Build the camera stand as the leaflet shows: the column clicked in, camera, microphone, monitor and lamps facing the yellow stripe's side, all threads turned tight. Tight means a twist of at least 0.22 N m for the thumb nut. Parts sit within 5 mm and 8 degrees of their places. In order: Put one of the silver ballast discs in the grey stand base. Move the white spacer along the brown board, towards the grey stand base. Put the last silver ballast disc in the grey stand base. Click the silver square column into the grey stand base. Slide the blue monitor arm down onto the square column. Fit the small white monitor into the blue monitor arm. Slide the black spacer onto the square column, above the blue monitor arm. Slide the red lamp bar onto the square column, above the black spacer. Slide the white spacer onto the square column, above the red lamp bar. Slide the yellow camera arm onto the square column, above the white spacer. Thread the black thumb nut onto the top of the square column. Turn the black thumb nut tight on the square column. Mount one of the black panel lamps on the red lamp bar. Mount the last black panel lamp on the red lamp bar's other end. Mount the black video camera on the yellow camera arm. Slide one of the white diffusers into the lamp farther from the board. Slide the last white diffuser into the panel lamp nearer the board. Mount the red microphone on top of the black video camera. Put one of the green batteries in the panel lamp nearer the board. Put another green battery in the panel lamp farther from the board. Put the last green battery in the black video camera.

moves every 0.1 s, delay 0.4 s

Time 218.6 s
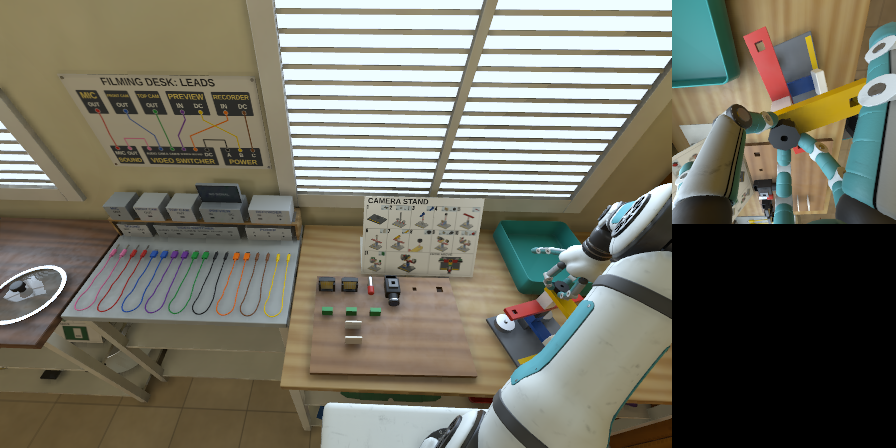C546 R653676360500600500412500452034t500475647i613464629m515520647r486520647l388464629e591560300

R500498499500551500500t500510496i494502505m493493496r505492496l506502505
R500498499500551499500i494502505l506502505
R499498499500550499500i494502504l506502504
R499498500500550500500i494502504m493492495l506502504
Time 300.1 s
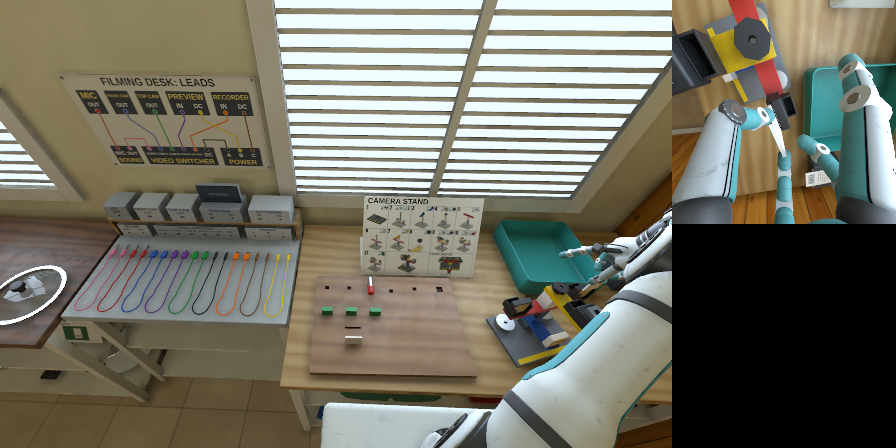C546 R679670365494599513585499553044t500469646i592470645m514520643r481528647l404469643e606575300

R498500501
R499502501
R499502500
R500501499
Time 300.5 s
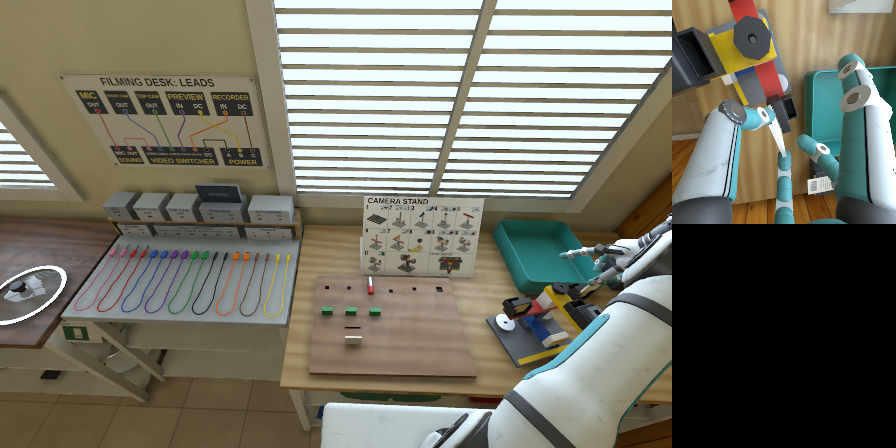C546 R679672365489598513585503552044t500469646i592470645m514520643r481528647l404469643e608578300

R500500499500500499500
R499501499500500498500
R497502498501500497500
R496503497501500496500
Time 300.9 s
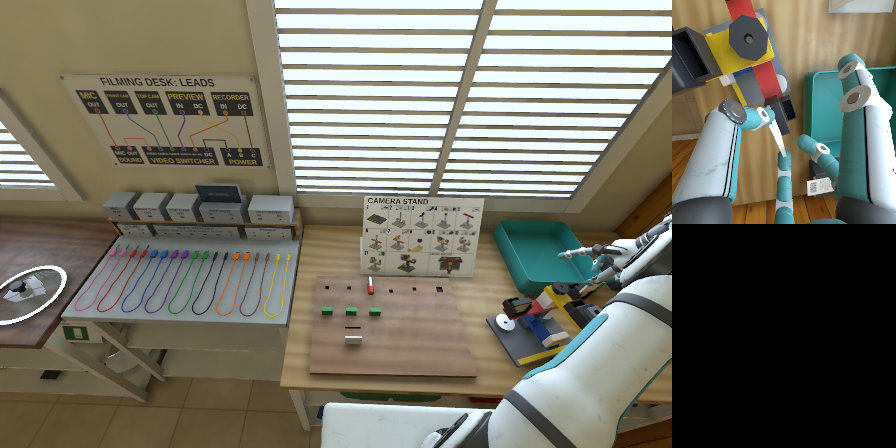C546 R679673366489599513585503552044t500469646i592470645m514520643r481528647l404468643e608579301

R497503497501500496500
R497503498501500497500
R497504498500500498500
R498504499
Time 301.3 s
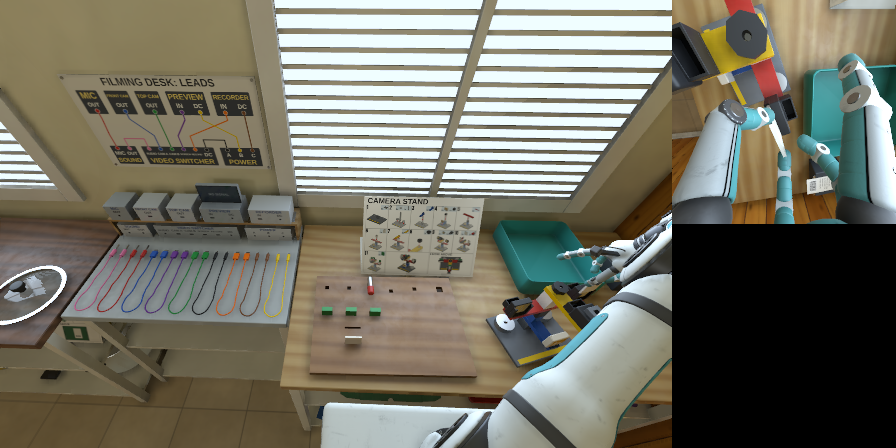C546 R679675366491599514585500552044t500469646i592470645m514520643r481528647l404468643e607578301

R499504499
R499504499
R499504499
R499504499
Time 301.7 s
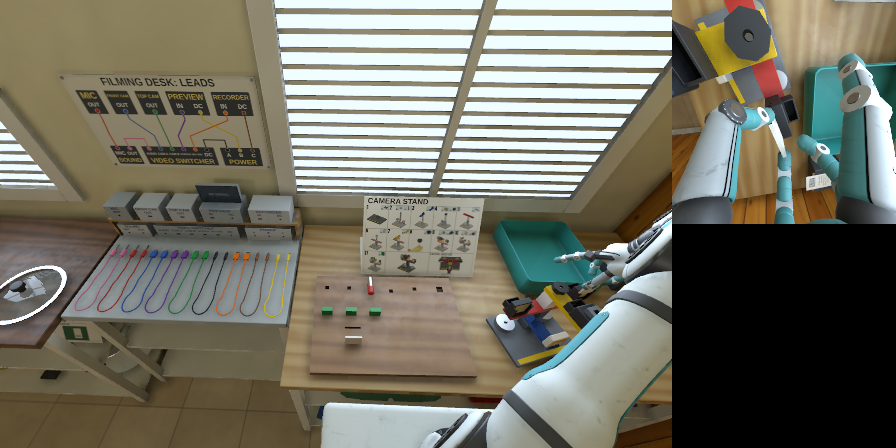C546 R679677365496599514585496552044t500469646i592470645m514520643r481528647l404468643e606575300

R499504499
R499504499
R499504499
R499504499
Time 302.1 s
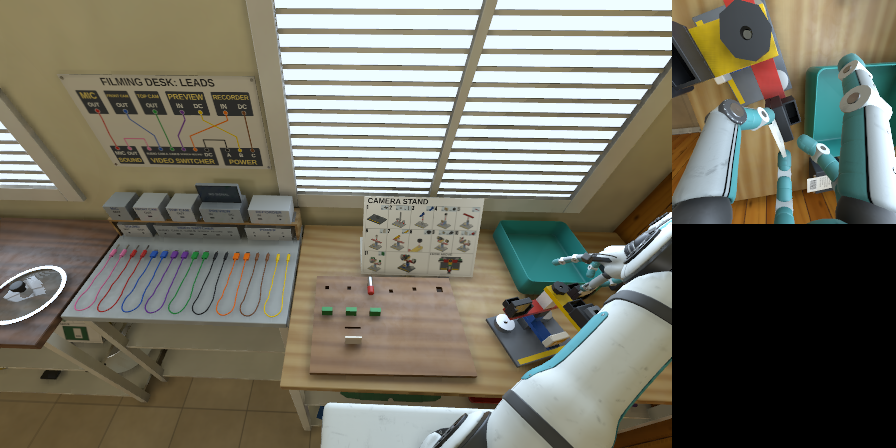C546 R679679365496599514585496552044t500469646i592470645m514520643r481528647l404468643e606576301

R499503499t500508497r506487494
hold
hold
R498498499t500507498r504490496l497499498
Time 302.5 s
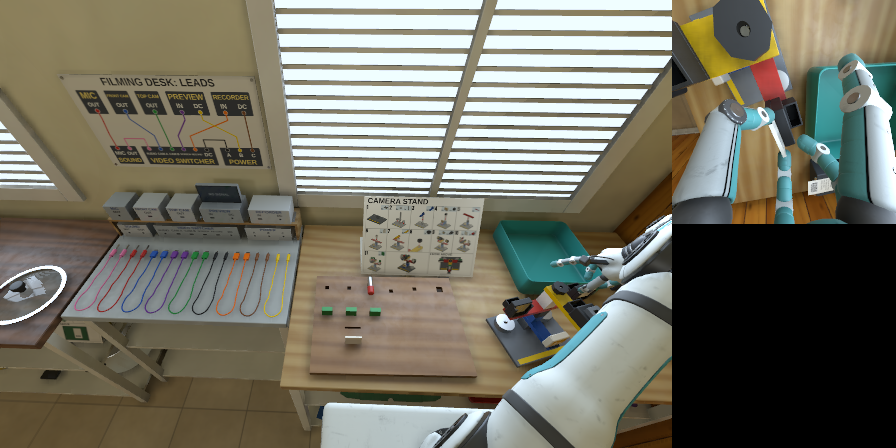C546 R679682365496599514585496552044t500469646i592470645m514520643r481528647l404468642e607577301

Rt500503499r502496499l499500499
R499498499t500500499r500500501l499500500
Rt500500499m501501500r500501500
R499498499t500499500r499501500
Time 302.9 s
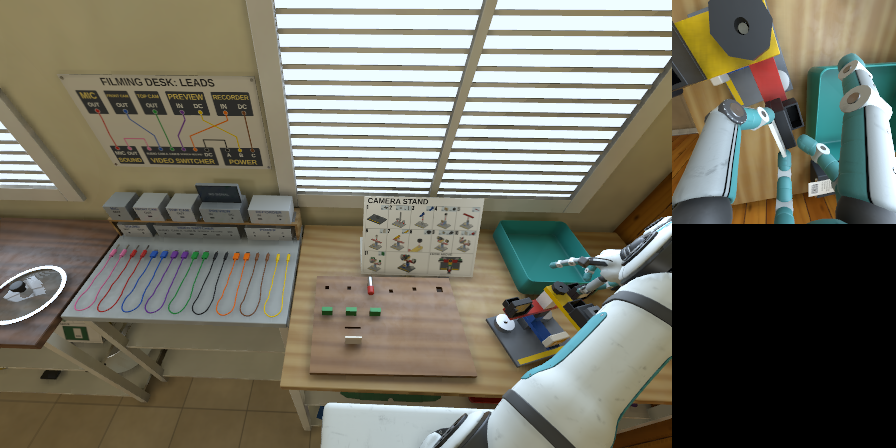C546 R679683365496599514585496552044t500468646i592470645m514520643r481527646l404468642e607578301

R499497499t500499500m501502500
R499493499t500497500i503499499m503504500r498501499l498499499
R499490499t500496500m504505501r497503500
R499492499i504499497m504505501l497499498
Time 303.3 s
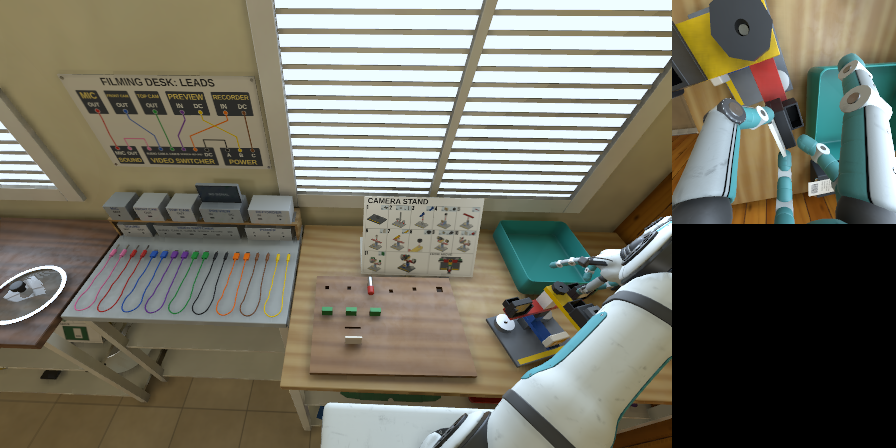C546 R679682365496599514585496552046t500467646i592470645m514520643r480529647l405469643e607577301

Ri507498495m504505502r499501500l493498495
Rt500499500i513496490m504505502l491497493
Rt500499500i515495489m503504502l493498495
Ri512496491l491497492
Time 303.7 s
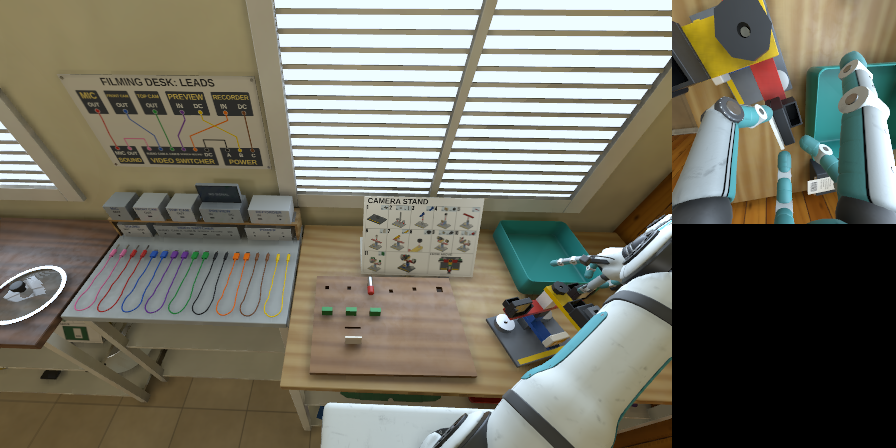C546 R679680365496599514585496552052t500464646i594469644m517523643r479530646l402468641e606576301

R499497499t500498500i507497494m502503501r499501500
R498487499i503499497m502503501l493498494
R497476500
R492465503i503499497
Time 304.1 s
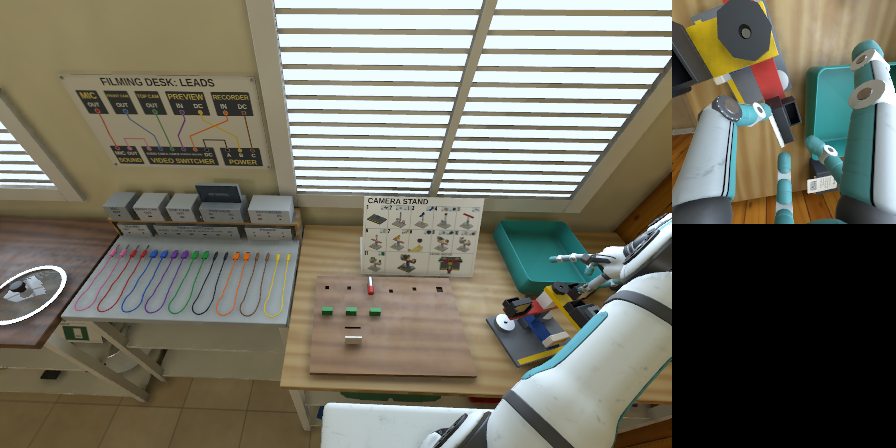C546 R679680365496599514585496552059t500462646i605466636m521529645r478531646l396466637e606576301

R485461507500501500500i503499498
R474467514499503500500
R464480520499503501500i502499498
R454495525498503501500
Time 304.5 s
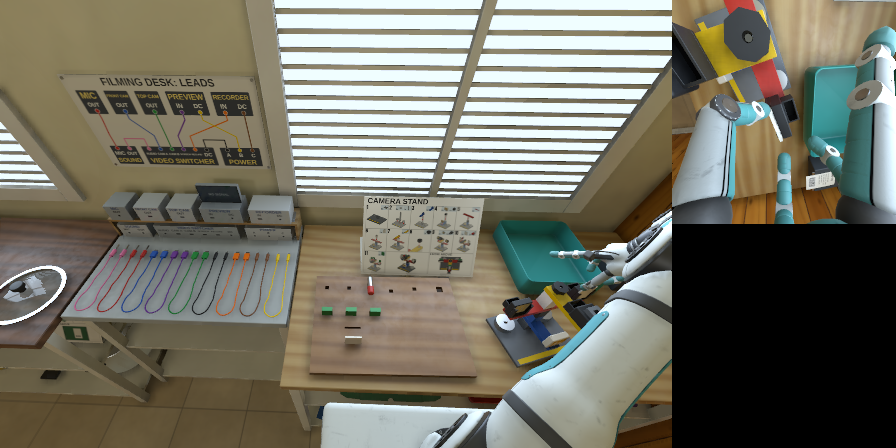C546 R678675365496599514585496552063t500460646i610464632m523532647r477532646l388463630e605574300

R447506526498504502500
R442512521498505502500
R440514514498505501500
R439515505498505500500
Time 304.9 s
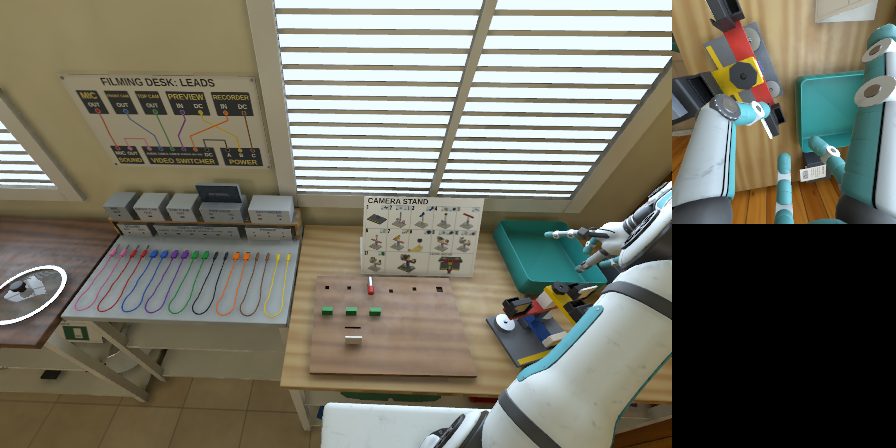C546 R668662372496599514587497550064t500460646i612464630m524532647r477532646l387463629e597566300

R439516498498505501500
R439516492498505501500
R439516487498505501500
R440516484498505500500
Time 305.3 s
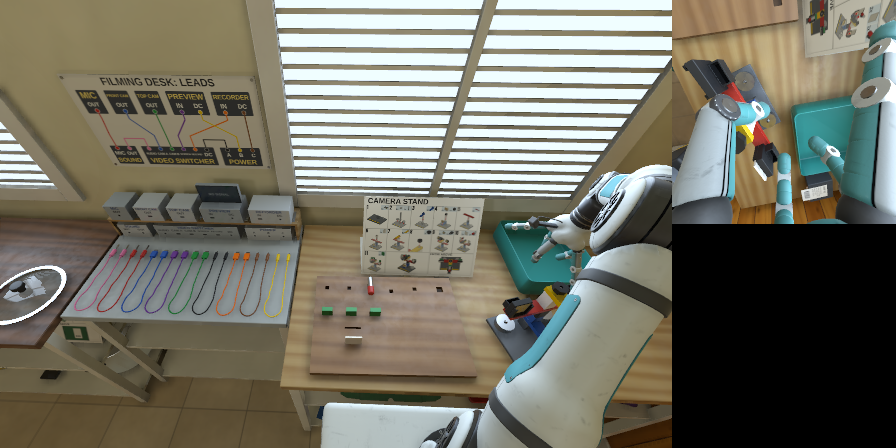C546 R644667381495599510590500543064t500460646i613463629m524532647r477532646l387463629e587560304

R441516482499506500500
R441516481499506501500
R441516481498505501500
R442516482498505501500
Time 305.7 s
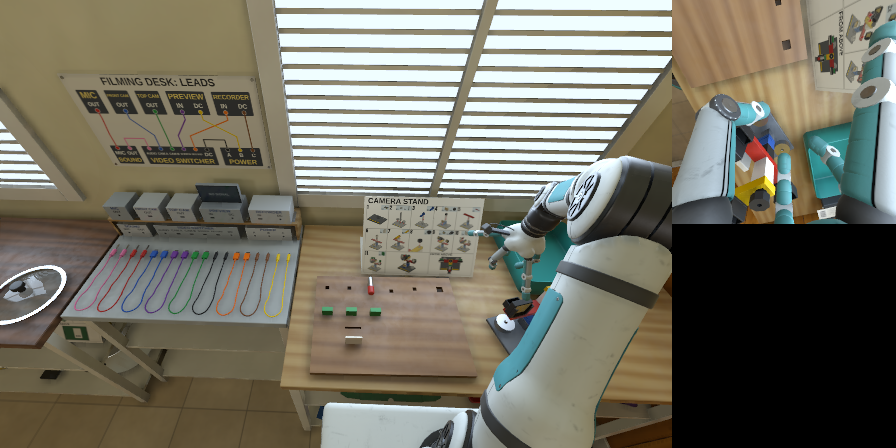C546 R617674378496600507593501536064t500460646i613463629m524532647r477532646l387463629e575553303

R442516482498504501500
R442516481498502500500
R441516481
R441516481500499500500
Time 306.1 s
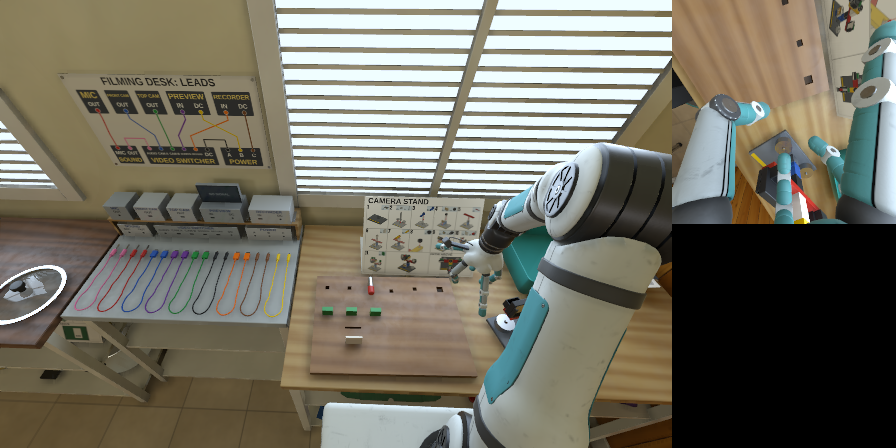C546 R591682371496600505596502528064t500460646i613463629m524532647r477532646l387463629e565548301

R442516481499498499500
R442516481
R442517482499498500500
R442517482499498500500
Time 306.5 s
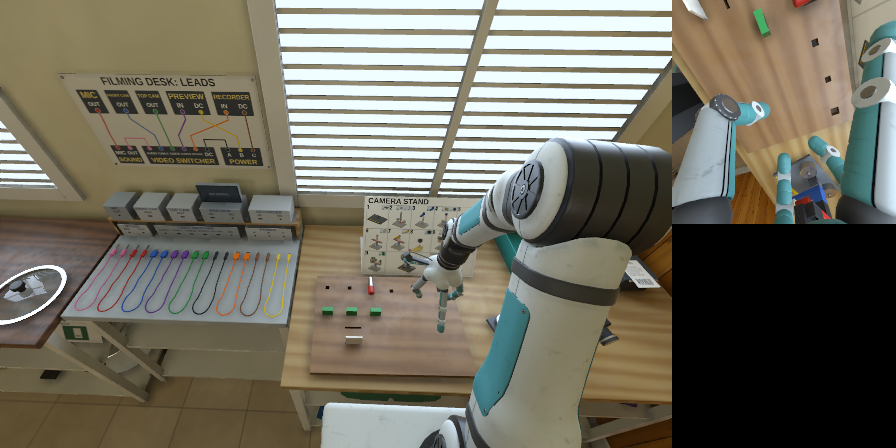C546 R565689363497600503597502524064t500460646i613463629m524532647r477532646l387463629e555546300

R443516482499498500500
R448517483
R455518485500499500500
R470518490
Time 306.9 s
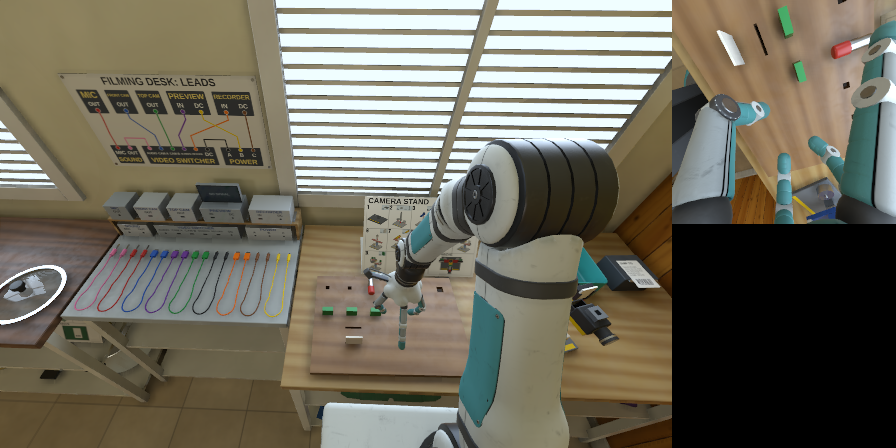C546 R539697355499600502596500526064t500460646i613463629m524532647r477532646l387463629e543546302

R484516494
R495509498
hold
hold
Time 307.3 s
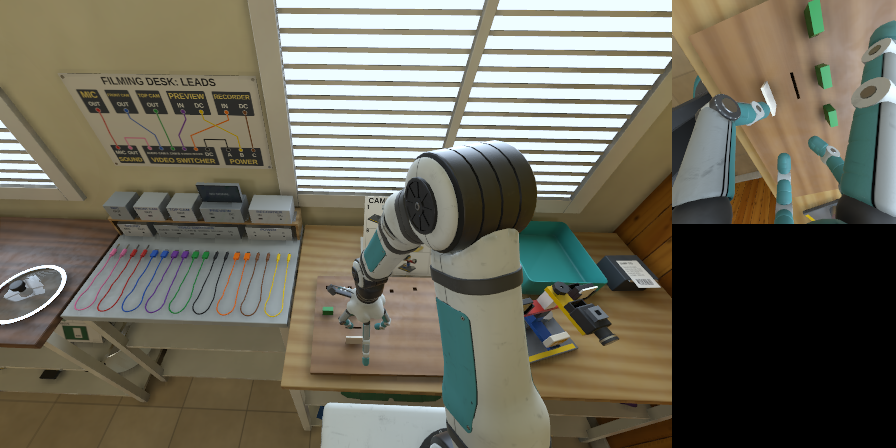C546 R518704349501600501596499528064t500460646i613463629m524532647r477532646l387463629e530550306

hold
hold
hold
hold
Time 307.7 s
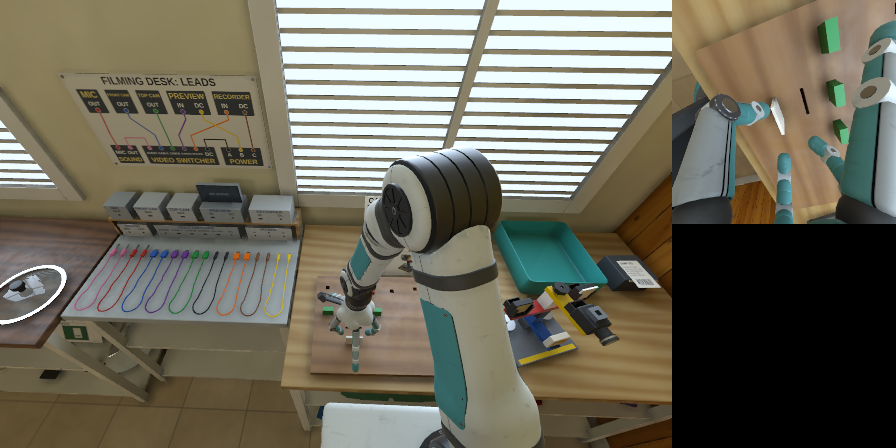C546 R512710347501600501596499528064t500460646i613463629m524532647r477532646l387463629e526553308

R503500499
hold
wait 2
R500506500
R501513500
